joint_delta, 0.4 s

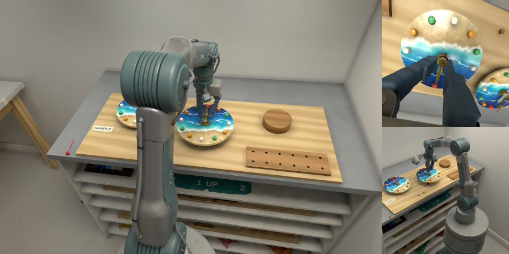R joints 4 16 102 2 63 -7, 529 -24 116, -1 3 -100, -4 100 3, 20. Torso joints 49. Base. Camera -201 -171 789, 68 19 -71, 21 -98 -5

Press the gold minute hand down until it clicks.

R504508512500480495500
